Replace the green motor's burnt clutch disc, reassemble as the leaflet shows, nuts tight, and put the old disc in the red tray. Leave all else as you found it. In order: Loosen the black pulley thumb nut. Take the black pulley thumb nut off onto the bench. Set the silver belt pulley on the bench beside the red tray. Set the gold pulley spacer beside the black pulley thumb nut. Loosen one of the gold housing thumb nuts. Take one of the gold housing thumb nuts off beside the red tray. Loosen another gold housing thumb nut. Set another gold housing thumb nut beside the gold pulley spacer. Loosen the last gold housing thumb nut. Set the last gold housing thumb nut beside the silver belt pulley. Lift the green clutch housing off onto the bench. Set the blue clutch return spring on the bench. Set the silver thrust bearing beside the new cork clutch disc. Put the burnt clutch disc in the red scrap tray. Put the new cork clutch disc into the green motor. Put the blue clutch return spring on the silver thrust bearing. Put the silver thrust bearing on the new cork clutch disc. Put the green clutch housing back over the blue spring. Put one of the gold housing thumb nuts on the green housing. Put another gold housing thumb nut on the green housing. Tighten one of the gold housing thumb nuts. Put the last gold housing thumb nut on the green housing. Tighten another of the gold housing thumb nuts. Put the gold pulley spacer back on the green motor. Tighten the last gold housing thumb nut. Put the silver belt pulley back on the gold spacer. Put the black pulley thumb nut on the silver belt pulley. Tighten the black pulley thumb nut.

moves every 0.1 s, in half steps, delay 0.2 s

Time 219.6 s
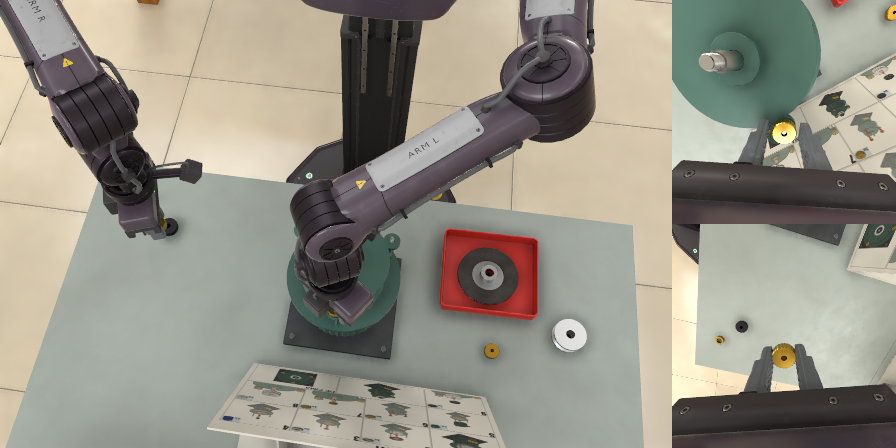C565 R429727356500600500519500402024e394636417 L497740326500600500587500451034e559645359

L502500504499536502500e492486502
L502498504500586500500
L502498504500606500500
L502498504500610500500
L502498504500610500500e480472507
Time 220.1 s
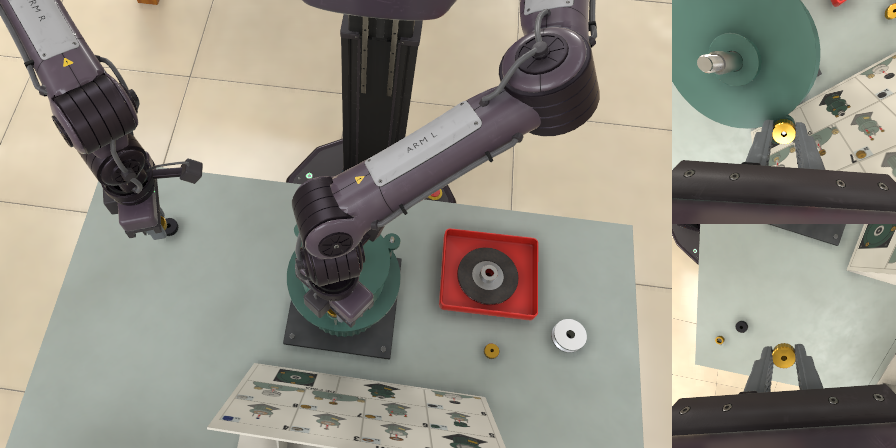C565 R429727356500600500519500402024e394635417 L497741326500600500555500417024e558641359

L502498504500610500500
L502498504500610500500
L502498504500608500500e484490504
L502498504500608500500e492498502
L502498504500610500500e493506500
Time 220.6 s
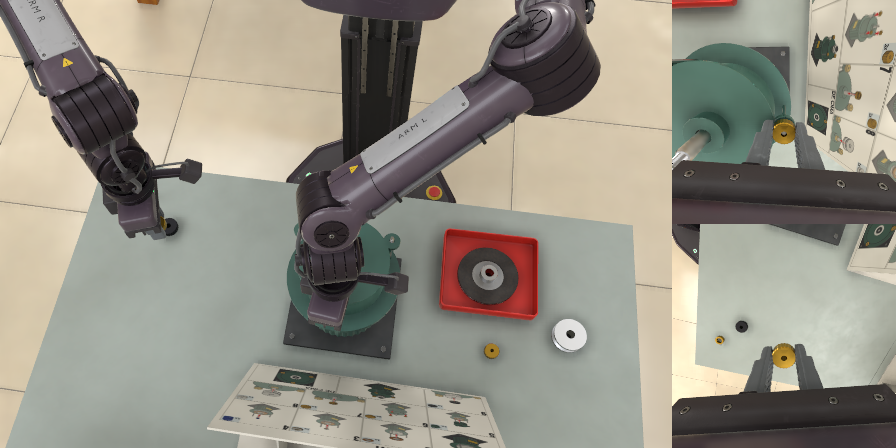C565 R429727356500600500519500402024e394635417 L497741326500600500455500411024e554634361

L502498504500610500500e496508500
L502498504500610500500e495500501
L502498504500608500500e495502501
L502498504500610500500e493508500
L502498504500610500500e496508500
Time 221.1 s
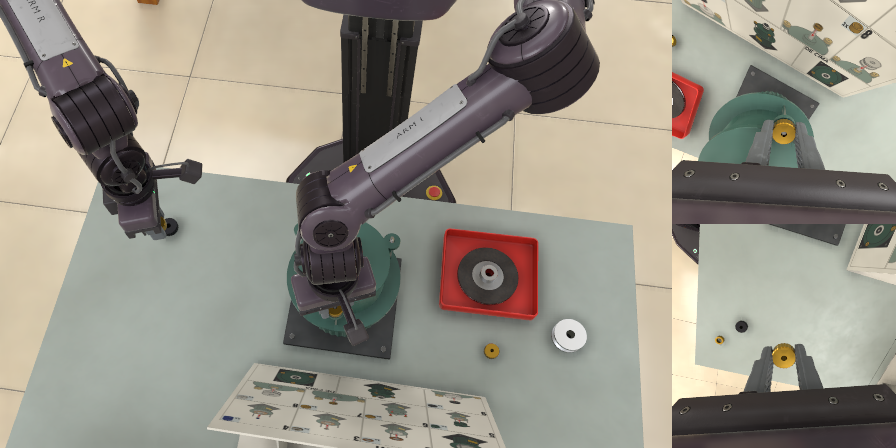C565 R429727356500600500519500402024e394635417 L497741326500600500400500494024e554634361

L502498504500608500500e496506500
L502498504500608500500e496508500
L502498504500610500500
L502498504500610500500e492500502
L502498504500610500500e496508500
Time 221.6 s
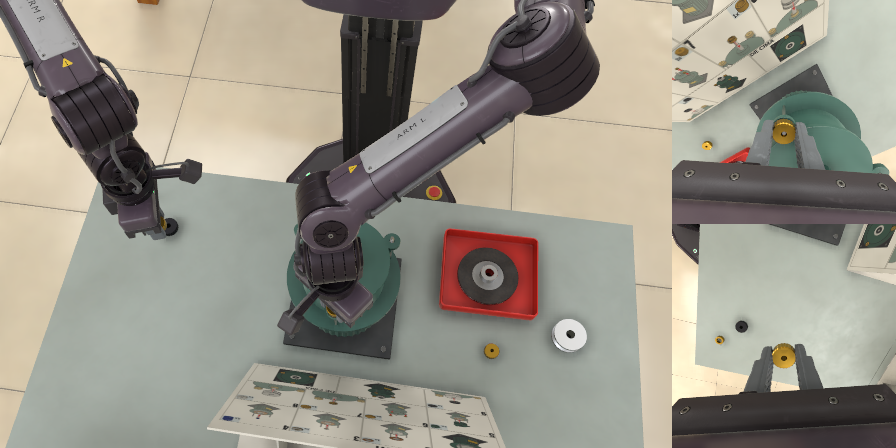C565 R429727356500600500519500402024e394635417 L497741326500600500445500584024e554633361

L502498504500608500500e496508500
L502498504500610500500e493506500
L502498504500610500500e493506500
L503498502500602500500e492500502
L503498502500564500500
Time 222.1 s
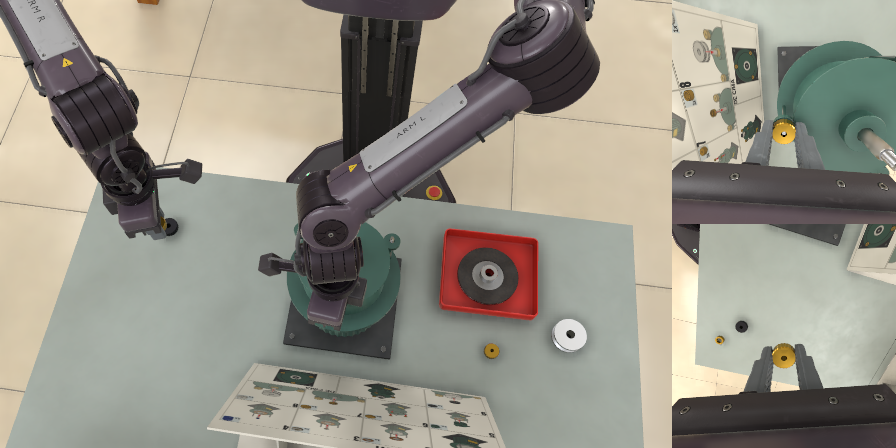C565 R429727356500600500519500402024e394635417 L497741326500600500553500585024e554634361

hold
L503498502500504500500
hold
L503498502500508500500
L502498504500542500500
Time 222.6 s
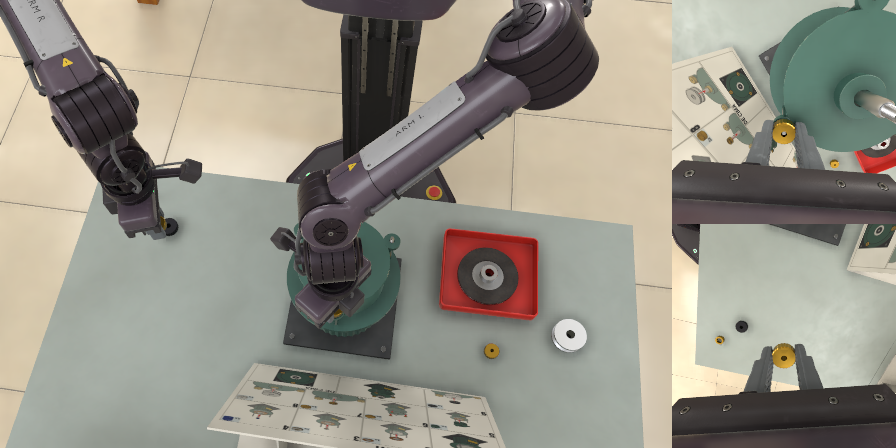C565 R429727356500600500519500402024e394635417 L497741326500600500568500574024e553633361

L502498504500572500500
L502498504500554500500
hold
hold
L503498502500504500500
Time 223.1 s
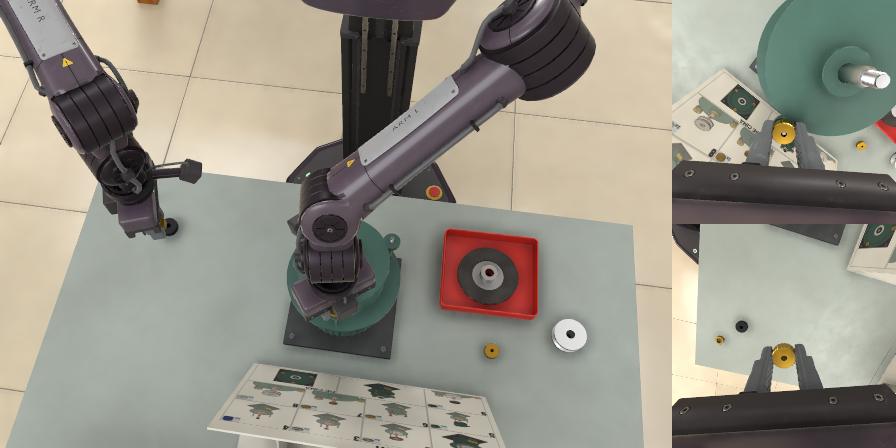C565 R429727356500600500519500402024e394635417 L497741326500600500589500545024e552630362

hold
hold
L503498502500542500500
L503498502500576500500
L503498502500558500500
hold
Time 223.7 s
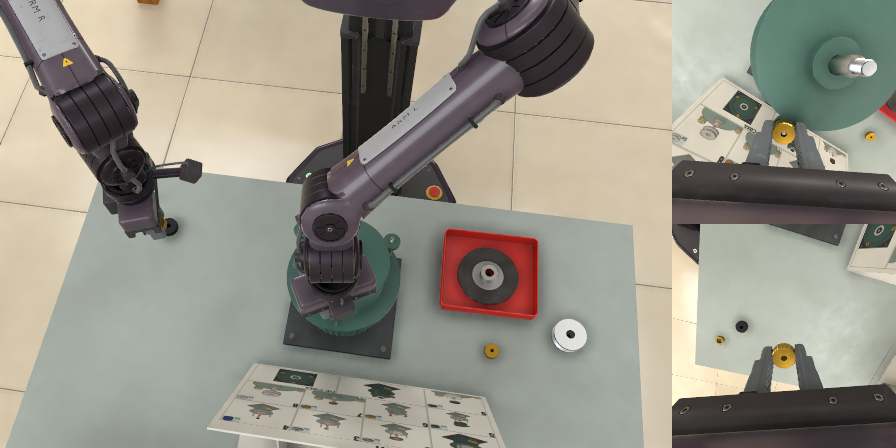C565 R429727356500600500519500402024e394635417 L497741326500600500598500519024e550628363

hold
hold
R534498506499484502500e514482480 L503496502498504499517
R565498508499468502500e526474464
R578500509500464500500e529484459 L503494502499504502500
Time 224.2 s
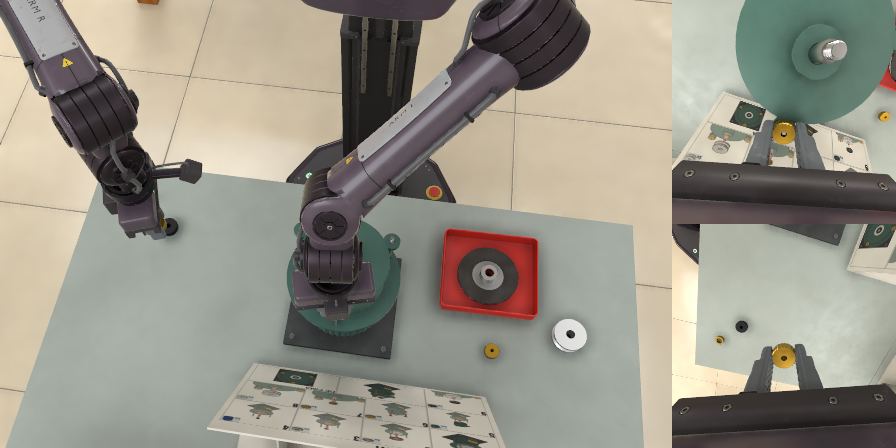C565 R433727356500600500527500404024e395634416 L497741326500600500599500511024e550627364

R582502511500462500500e533492456 L503490502
R580504510500462500500 L511462502500500500500
R579504512500462500500 L524438503500494500518
R579504512500462500500 L550456502500482500500
R578506509500462500500 L576490501500470500500
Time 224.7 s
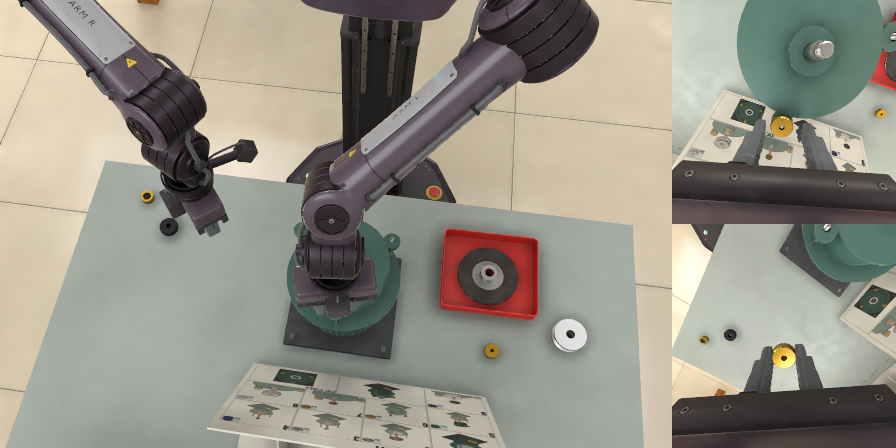C565 R452729358500600500557500418024e403631405 L499734326500600500599500513051e553622364

R579506507501464498500 L585518497500464500500
R579506507501464498500 L579534495502462501500
R578506509500462500500 L573546499502462501500
R576508510500464500500 L569552501500464500500
R561520510500470500500 L566554502498464499500e548546489
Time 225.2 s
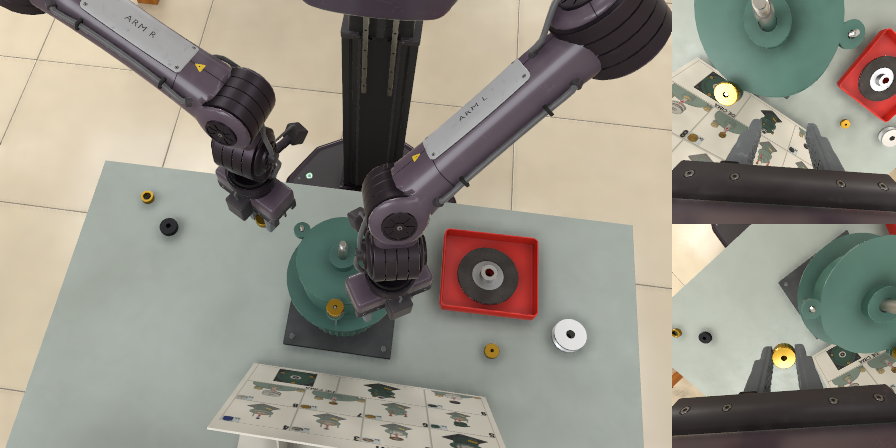C565 R474731360500600500582500443024e415631393 L520739324500600500590500544051e569623362

R544532507500478500500 L567554500500464500500e554558490
R523524504498488499500 L568556498500464500500e559562495
L568556498500464500500e549558499
L567554500500462500500
L566554499498464499500e544550505
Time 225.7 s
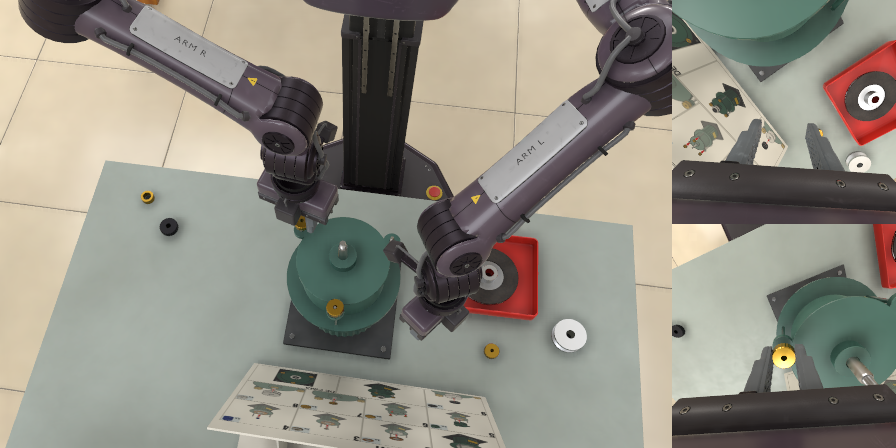C565 R484736360500600500591500458024e424633387 L539755324500600500569500572051e585637360

L566554499498464499500e542558508
L567554500500464500500
L566554499500464500500
L566554499500464500500e525548512
L560550500500466500500e524552514
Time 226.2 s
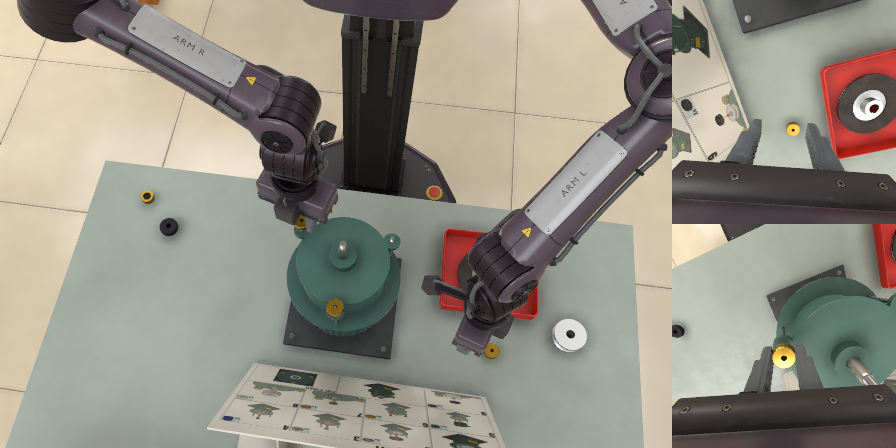C565 R484736361500600500591500458024e423633387 L557770323500600500540500592051e596650363

L551540500498466499500
L530522501498452499500
L508506502500436500500
L496498502500428500500
L499498502498432499500
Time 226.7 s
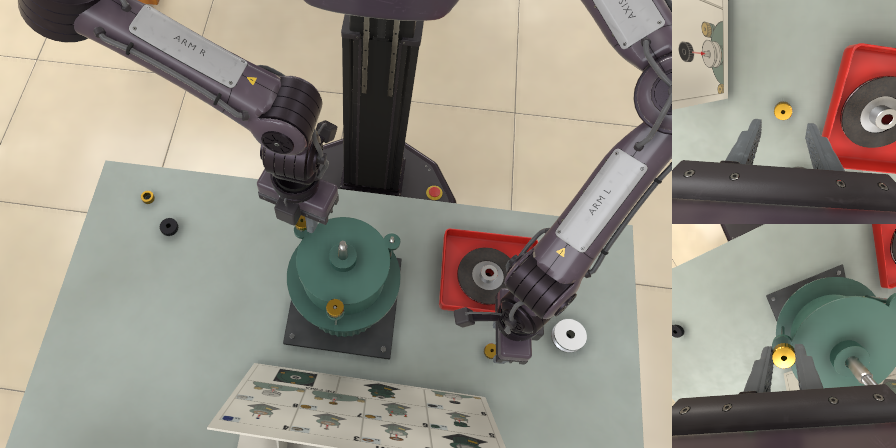C565 R484736361500600500591500458024e423633387 L568779322500600501489499599051e602659366

L499506502498458499500
L499514502500486500500
L498510503
L498502503
hold
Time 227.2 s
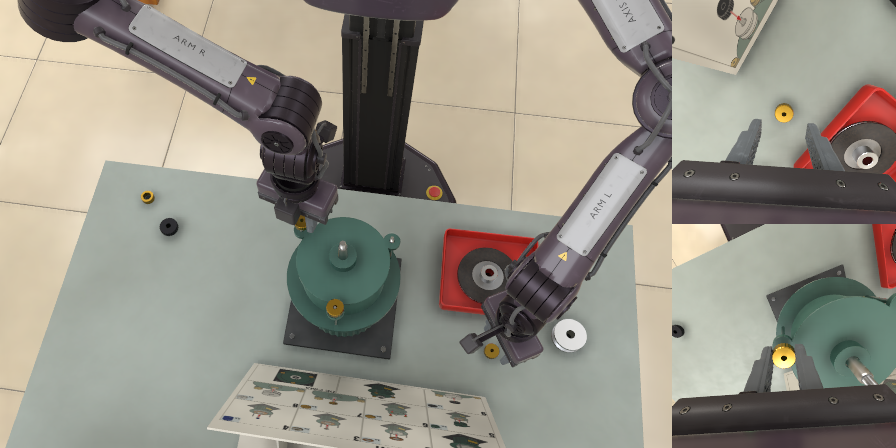C565 R484736360500600500591500458024e423633387 L568782322500600500464500593051e602663367

hold
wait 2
R498500503 L497498501
R495500504 L495498501
hold
hold
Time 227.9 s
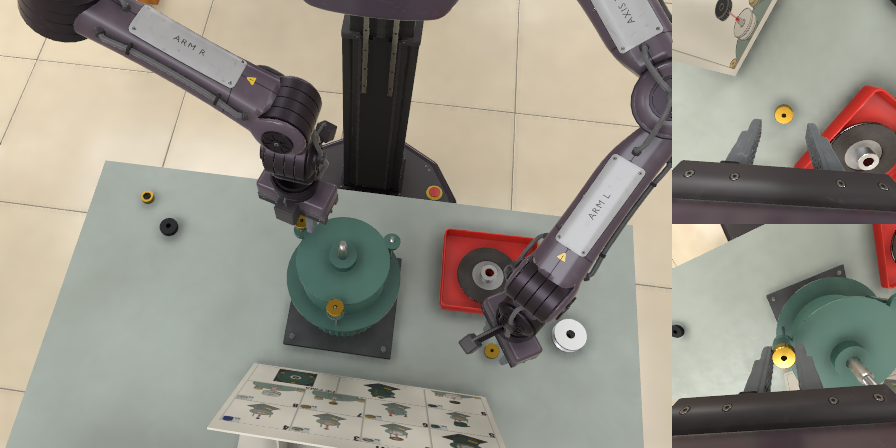C565 R484736361500600500591500458024e423633387 L568782322500600500464500593051e602663367

hold
hold
R499500502 L501522503
R498504503 L502546501
R498510503 L501554503
R498512503 L501546503498498499462
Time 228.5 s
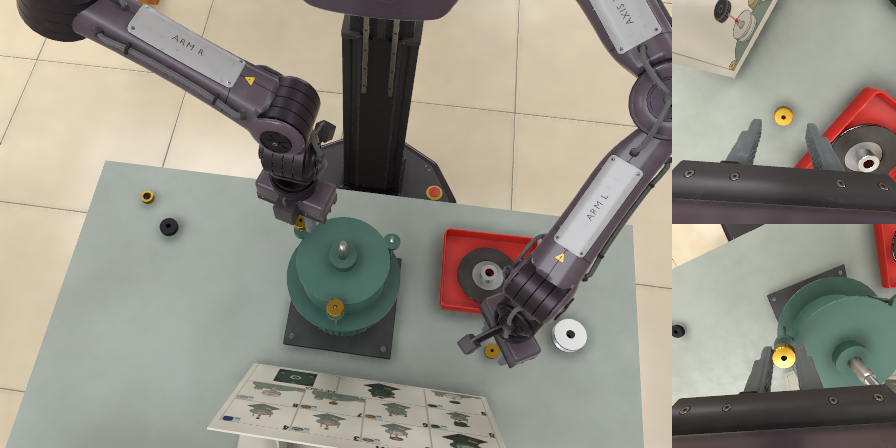C565 R484736361500600500591500458024e423634387 L568786322500600501464499593051e599666367

R501512503 L499528502
R500514504 L499508502
hold
R499502506 L501498503
hold
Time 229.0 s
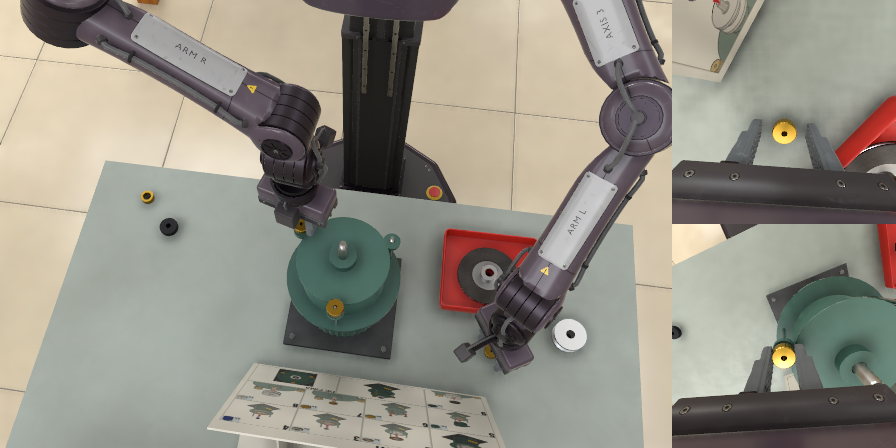C565 R484740360500600500591500458024e424635387 L568794322500600500463500593049e596671367

hold
hold
hold
R499502506500546500500 L500462504500498500500
R499502506500594500500 L500424504500494500500
R499502506500610500500e496524500 L500406507500484500500
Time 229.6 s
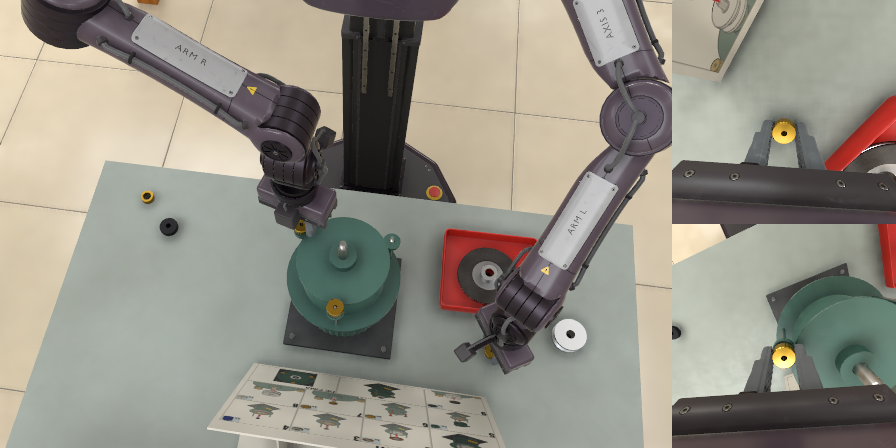C565 R484740360500600499589500454024e423636387 L568794322500600500463500593026e598669367

R499502506500610500500 L502406513502472501500
R499502506500610500500 L502412513500466500500
R499502506500610500500 L502416513500464500500
R499502506501610498500 L502418513500464500500
R499500506500612500500 L502418513500464500500
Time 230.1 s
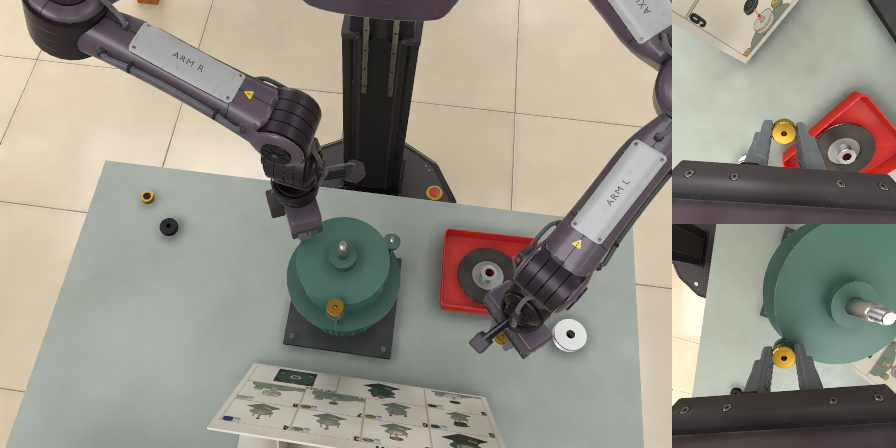C565 R484740360500600500507500400024e421643387 L569769324500600499443500582026e611657371

R499500506500612500500 L502418513503464499500
R499500506500612500500 L502418513503462499500
R499500506500610500500e508472495 L502420513500462500500e514470508
R499500506498610499500e508462495 L504418514500464500500e514468508
R499500506500610500500 L504418514500464500500
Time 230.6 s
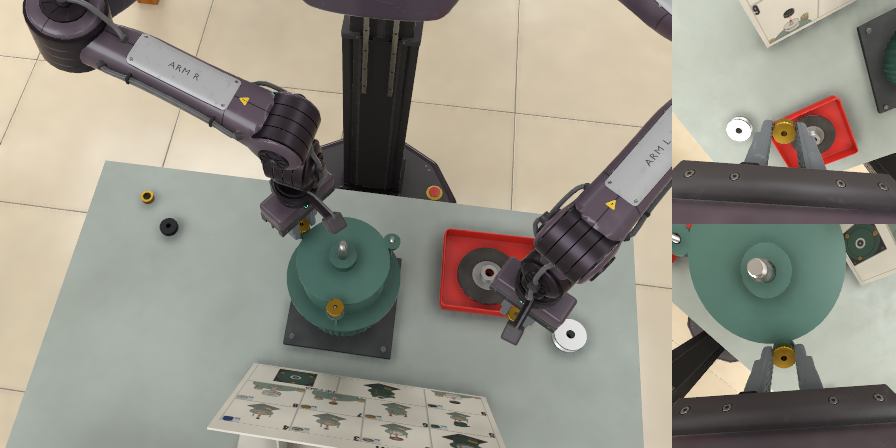C565 R484740360500600500417500445024e421645388 L569747326500600500418500557026e619648376

R499500506500612500500e501506498 L503424515500464500500e507454509
R499500506500612500500e506492494 L504442528501466498500e511450513
R499500506500610500500e506492497 L510462538501462498500e515464518
R499500506500610500500e501502498 L508482530502436501500e504474509
R499500506500610500500e503498499 L500492512502406501500e495484497
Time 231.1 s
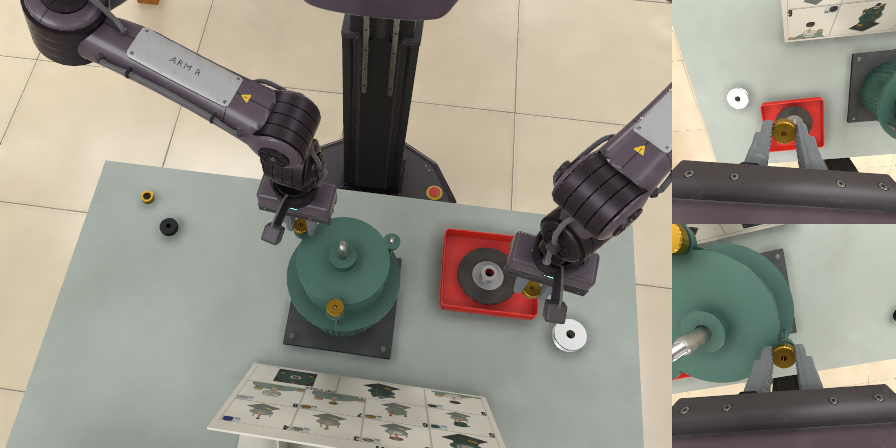C565 R484740360500600500410500544024e421643387 L571728332500600500403500526026e624638381

R499500506500610500500 L498498503500394500500e491496492
R500500504500610500500e504502500 L498500503500392500500e491494492
R500500504500612500500e501500498 L498498503500390500500
R500500504500612500500e503504499 L498496503500390500500
R500500504500610500500e501498498 L498498503500392500500
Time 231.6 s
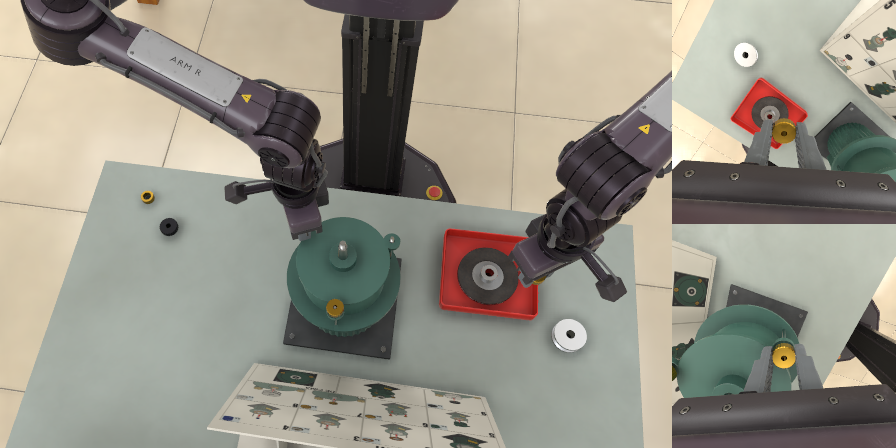C565 R484740360500600500493500600024e421643387 L572727334500600500420500440026e624635382

R500500504500610500500 L499498502500392500500e489494491
R500500504500608500500e500502500 L499498502500392500500
R498500503498602499514e504494498 L498496503500390500500e496506495
R498500503500570500510 L500498504501390498500e495504492
R498500503500524500500 L499498502500392500500e489494491
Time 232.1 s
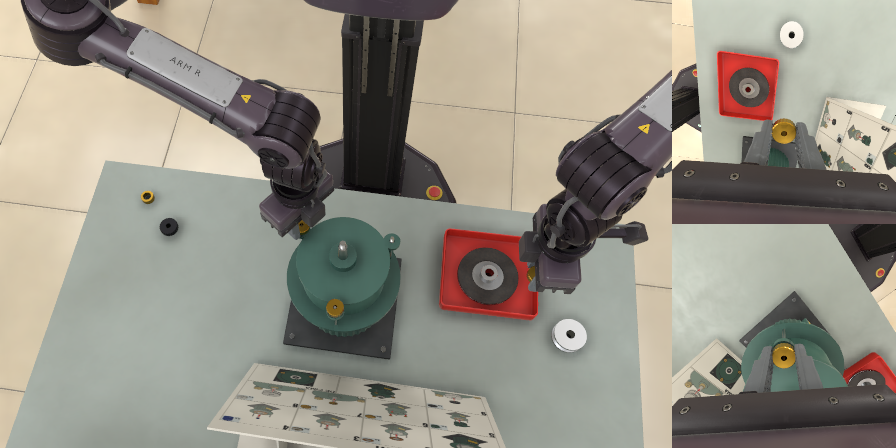C565 R484740361500600500583500556024e421643387 L572727334500600500512500401026e624636382

R498500503500464500500 L498498503500390500500
R499498502498414499500e509480496 L496496502500398500500e494504494
R499498502500394500500 L498498503500438500500
R499498502500390500500 L499498502500478500500
R498498503500390500500e511474497
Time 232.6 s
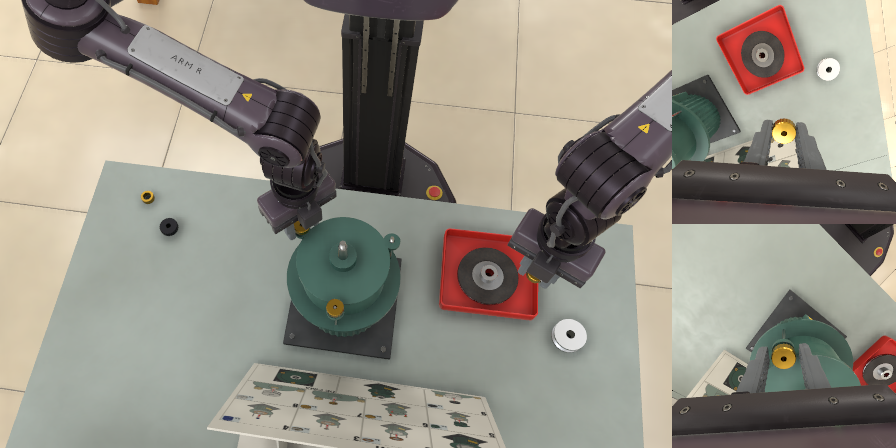C565 R484740361500600500569500572034e422640387 L572727334500600500589500454026e624636381

R498498503500390500500
R499498502500392500500
R499498502498392499500e514476496
R498498503498390499500
R498498503500390500500e518472497
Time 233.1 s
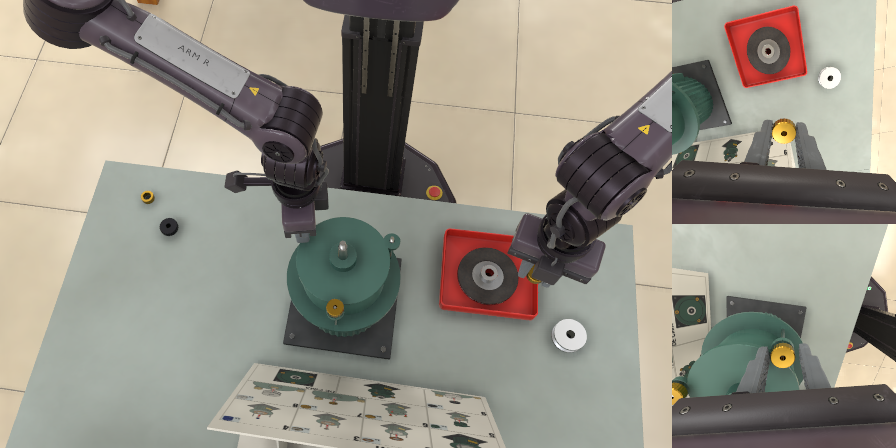C565 R484740361500600500472500596034e425633386 L572727334500600500591500458026e624636381

R498500503500390500500
R499498502500392500500e520474498
R498498503500392500500
R497498501500390500500e523470500
R499500502500390500500e513488498
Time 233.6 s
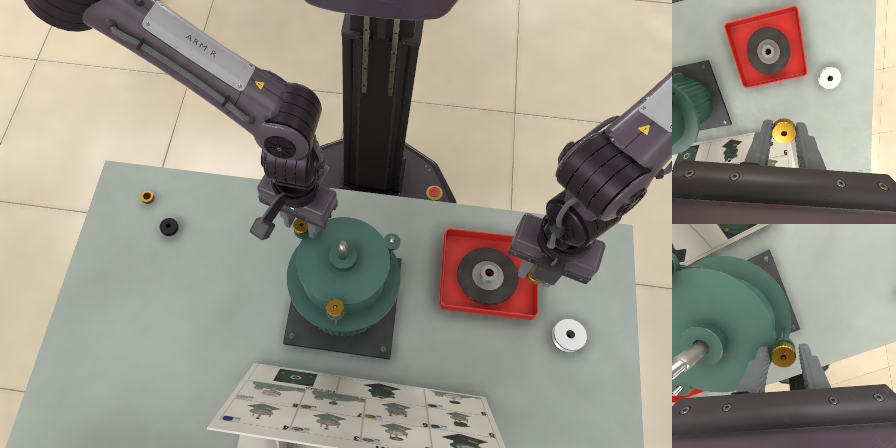C565 R484740361500600500403500524034e430625386 L572727334500600500591500458026e624636381

R499498502500392500500e503498499
R496498502500392500500e498504499 L498498503
R498500503500390500500
R498500503500390500500e503500499
R499498502500390500500e496508500
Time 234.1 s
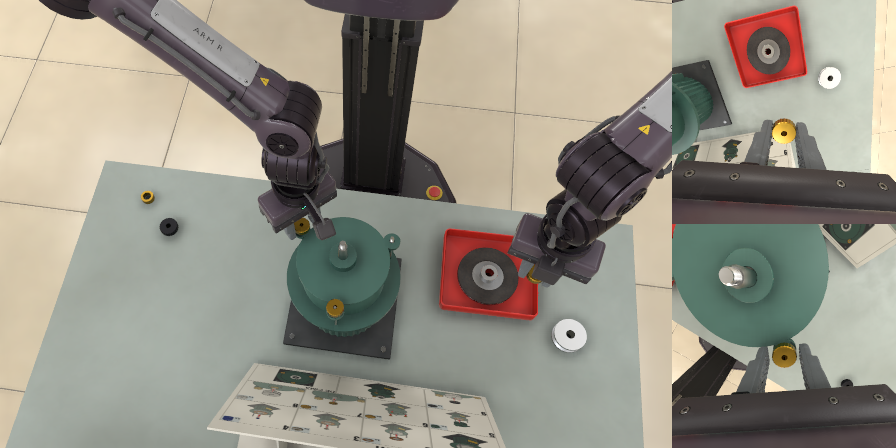C565 R484740361500600500439500421034e432623386 L572727334500600500591500458026e624636381

R499498502501392498500e498504499
R499498502500392500500e504500498
R498500503500390500500e505498499
R498500503500390500500
R499498502500390500500
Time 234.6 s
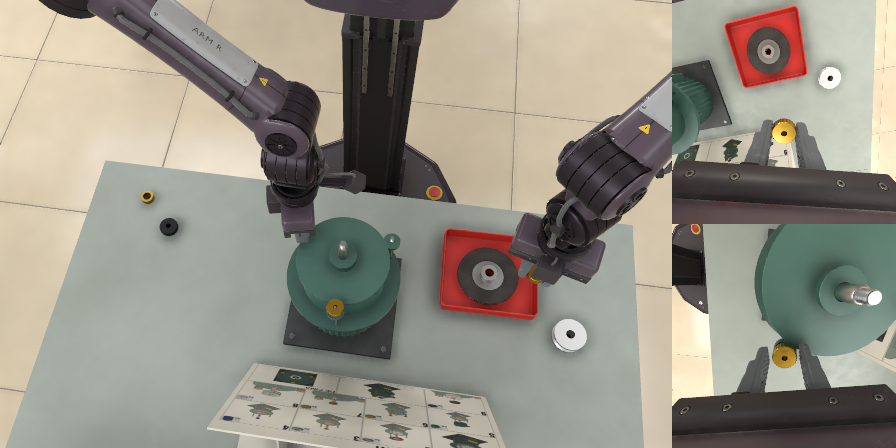C565 R484740361500600500528500404034e432623386 L572727334500600500591500458026e624636381

R498498503500398500479
R498498503500432500500
hold
R498500503500536500500
R499500502500586500500
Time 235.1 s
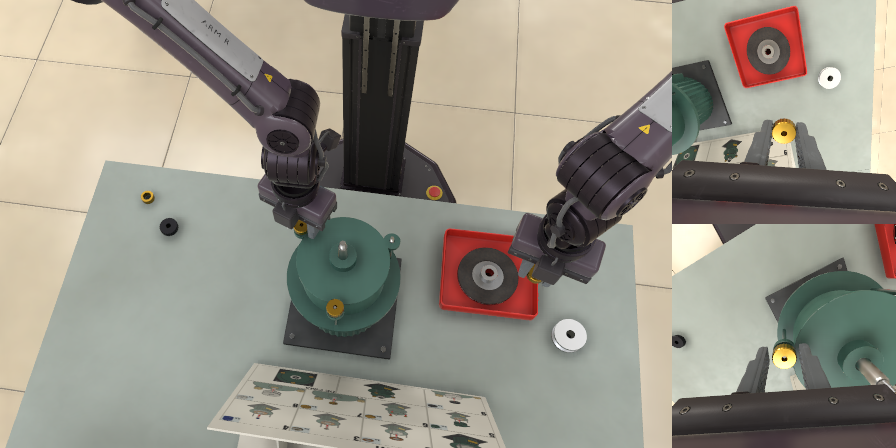C565 R484740361500600500589500455034e436618386 L572727334500600500591500458026e624636381

R498500503500606500500
R496500502498610499500
R496500502500610500500
R496500502500610500500e485528498
R497500505498610499500
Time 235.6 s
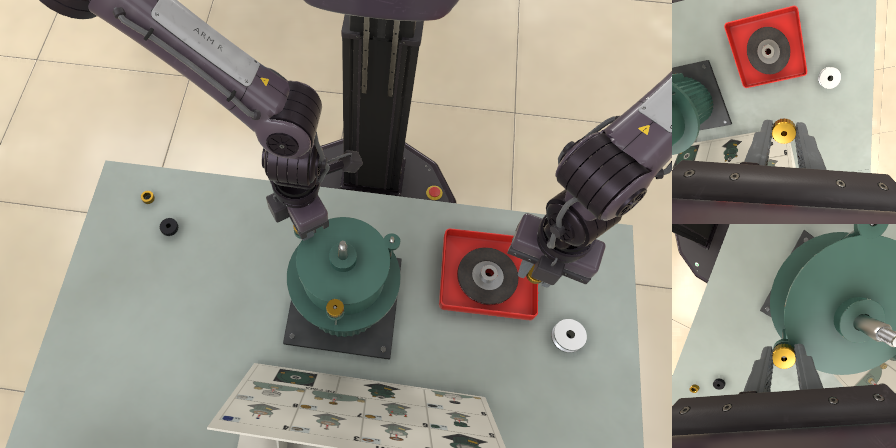C565 R484740361500600500517500401024e430626386 L572727334500600500591500458026e624636381

R497500505500610500500
R497500505500610500500
R497500505500610500500
R497500505500610500500e491526499
R497500505500610500500
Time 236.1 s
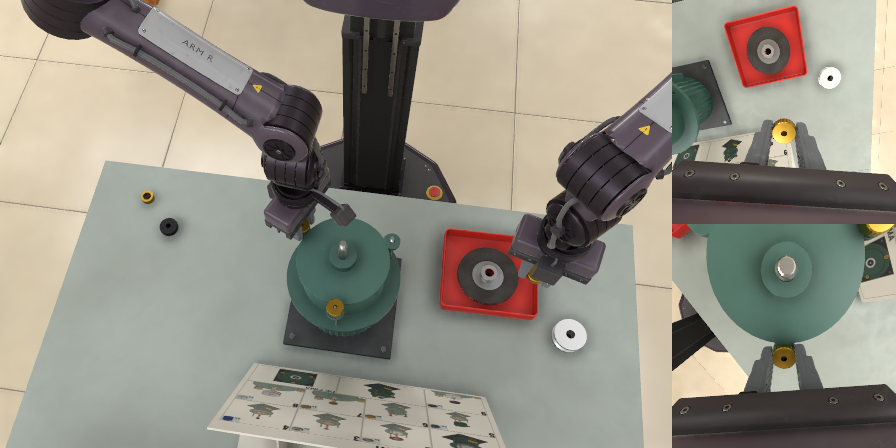C565 R484740360500600500430500429024e425634386 L572727334500600500591500458026e624636381

R499500506500608500500
R499500506500608500500
R499500506500610500500e492524502
R499500506500610500500 Le494498494
R499500506500608500500
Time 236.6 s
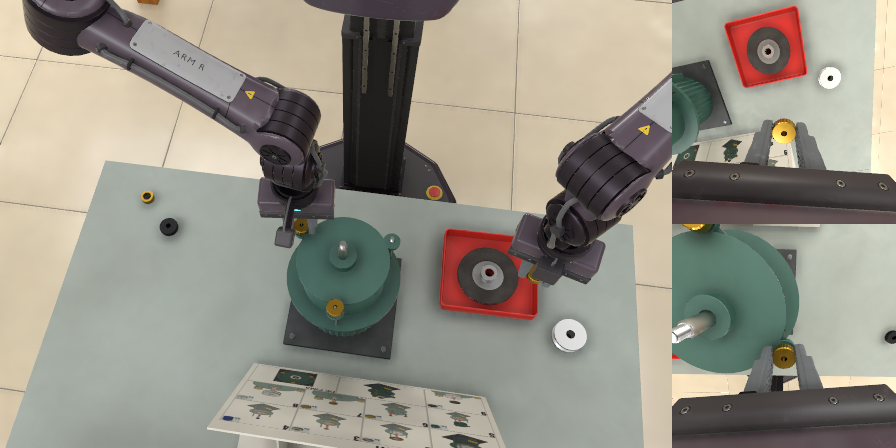C565 R484740360500600500403500525024e422640387 L572727334500600500591500458026e624636381

R499500506500608500500
R499500506500610500500e504506498 Le494504494
R499500506500610500500
R500500504500610500500e506500497 Le494502494
R500500504500604500514e506496497
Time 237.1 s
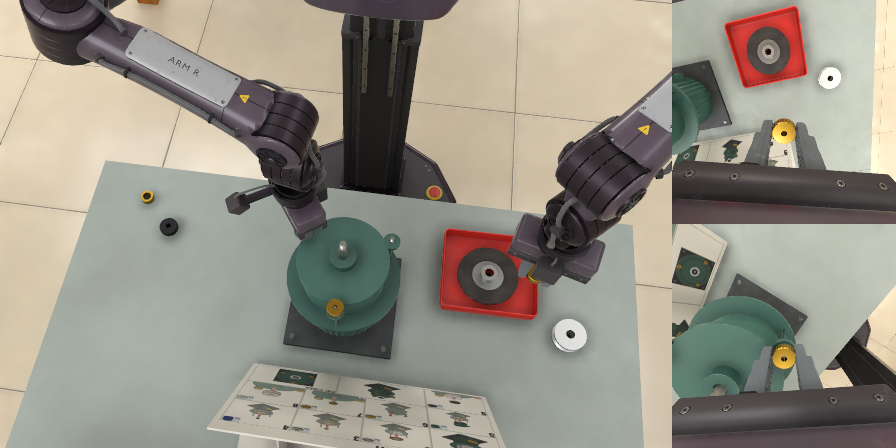C565 R484740360500600500474500596024e420644388 L572727334500600500591500458026e624636381

R500500504500574500510
R500500504500540500500
R500500504500518500500
hold
hold
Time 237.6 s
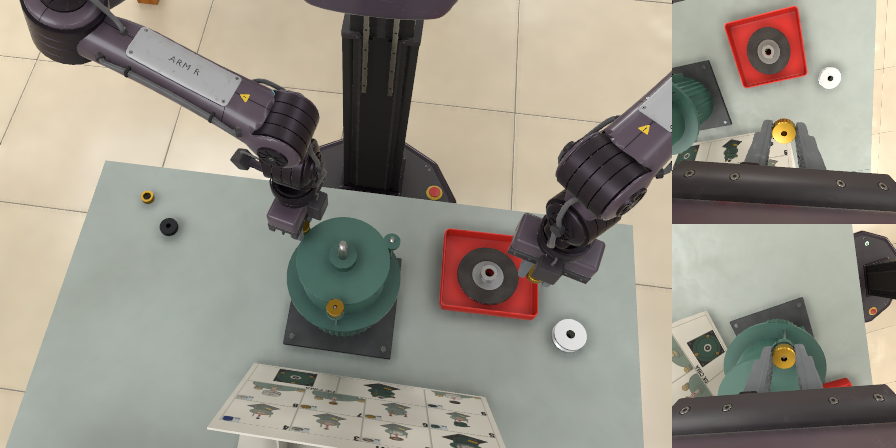C565 R484740361500600500541500591025e420644388 L572727334500600500591500458026e624636381

R499498502
hold
hold
R499498502500454500500
R498498503500406500500e509476496
R499498502500392500500
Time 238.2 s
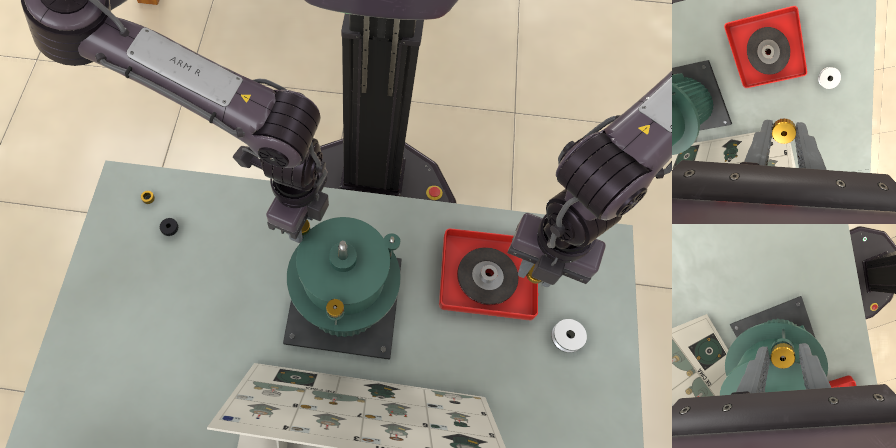C565 R484740361500600500538500593034e421644387 L572727334500600500591500458026e624636381

R498498503500392500500
R498500503500390500500e512474495
R499500502500390500500
R499498502500392500500
R498498503500392500500
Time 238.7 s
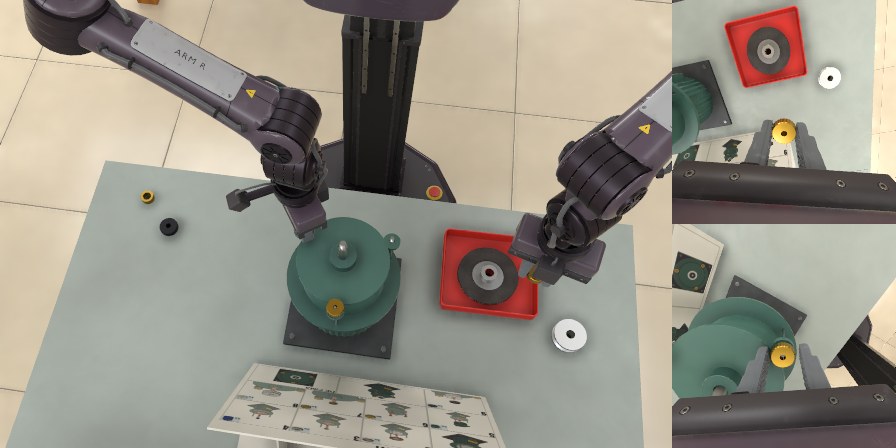C565 R484740361500600500431500573034e424636386 L572727334500600500591500458026e624636381

R499498502498390499500e513474498
R498500503500390500500
R498498503500390500500e520470498
R499498502500390500500
R499498502500390500500
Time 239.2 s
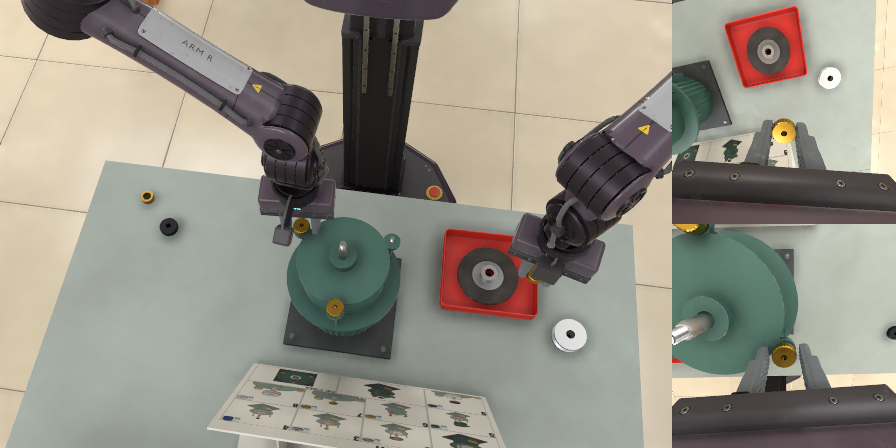C565 R484740361499600500403499477034e428629386 L572727334500600500591500458026e624636381

R498498503500392500500e522472499
R496498502501392498500e516480500
R496498502501390498500e507494500
R498500503500390500500e497510498
R499498502500392500500
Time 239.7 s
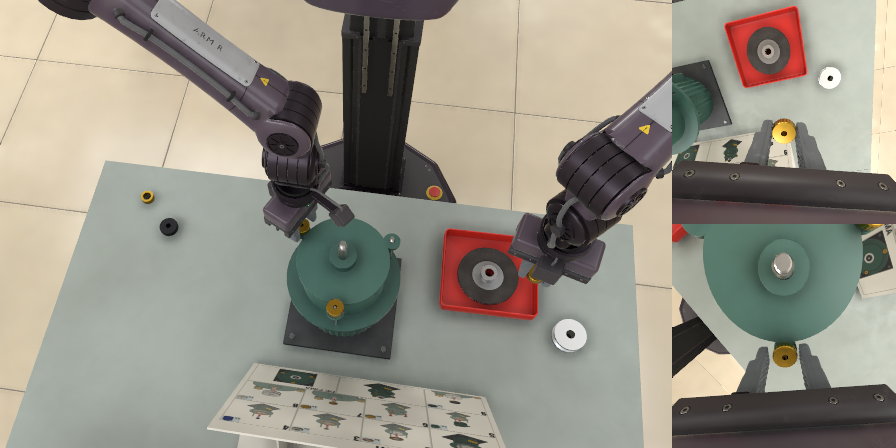C565 R484740361500600500461500408034e431623386 L572727334500600500591500458026e624636381

R499500502500392500500e505498499
R499498502500390500500e505496499
R498498503500390500500
R499498502500396500479
R498500503500426500500
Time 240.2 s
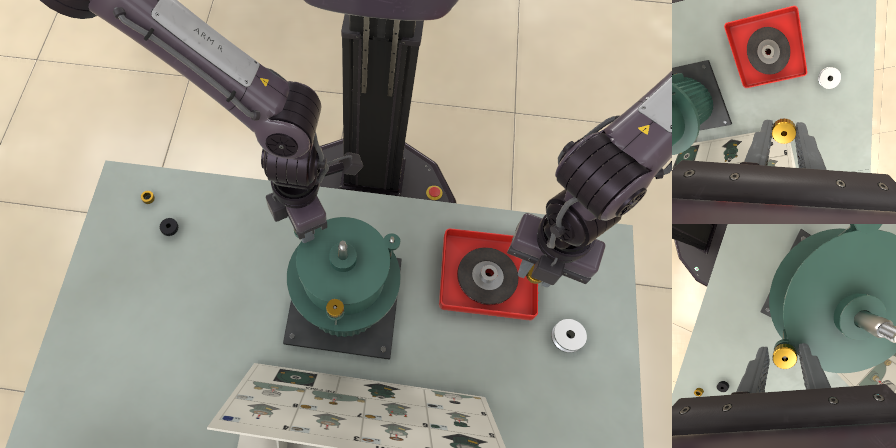C565 R484740361500600500560500420034e433621386 L572727334500600500591500458026e624636381

R498500503500466500500
R498500503500528500500
R498500503500584500500
R498500503500606500500
R498500503500610500500
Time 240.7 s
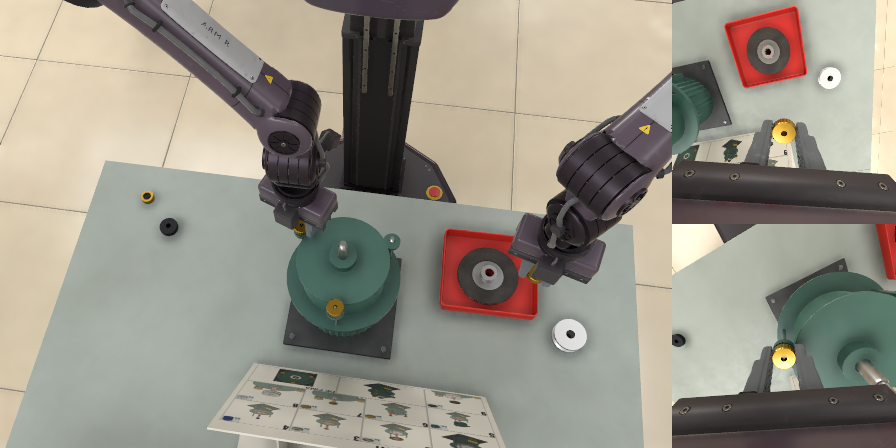C565 R484740361500600500578500438025e433621386 L572727334500600500591500458026e624636381

R498500503498610499500e482530499
R498500503498610499500
R497500505500610500500
R497500505500610500500
R497500505500610500500
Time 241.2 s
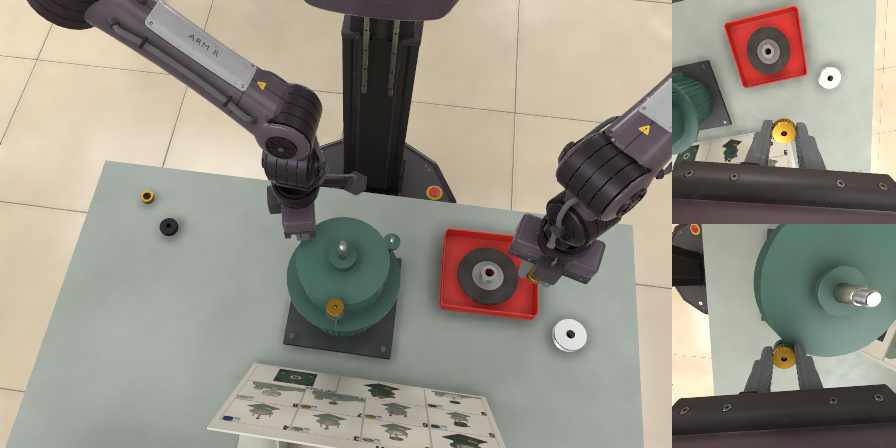C565 R484740360500600500485500401024e427629386 L572727334500600500591500458026e624636381

R497500505500608500500e491526499
R497500505500608500500
R497500505500610500500
R497500505500610500500
R499500506499610502500e493524500
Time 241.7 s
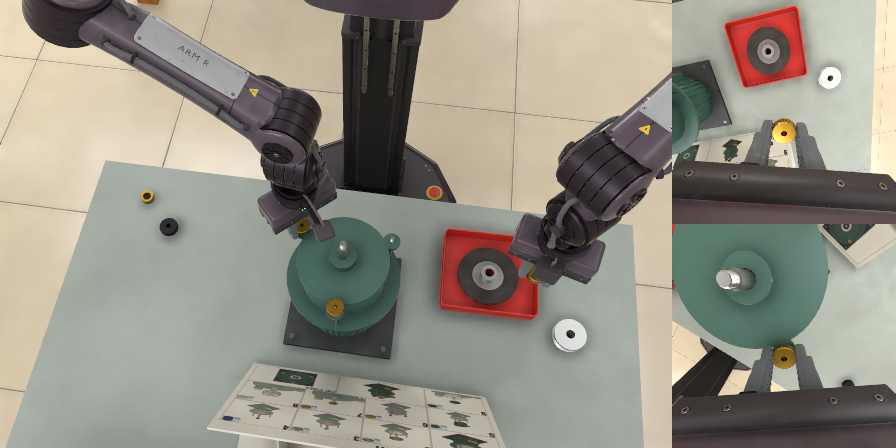C565 R484740360500600500407500463024e423637387 L572727334500600500591500458026e624636381

R499500506499610502500
R499500506500610500500
R499500506500608500500
R499500506500608500500e500506500
R499500506500610500500e504494498
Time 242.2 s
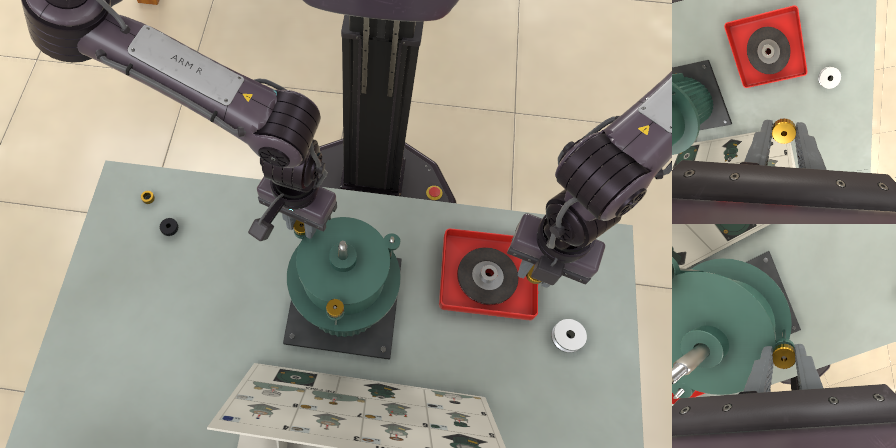C565 R484740360500600500429500570024e421644388 L572727334500600500591500458026e624636381

R500500504500610500500
R500500504500610500500e501502498
R500500504500610500500e504496498
R500500504500610500500e504496498 Le496504495
R500500504500608500500e501498498
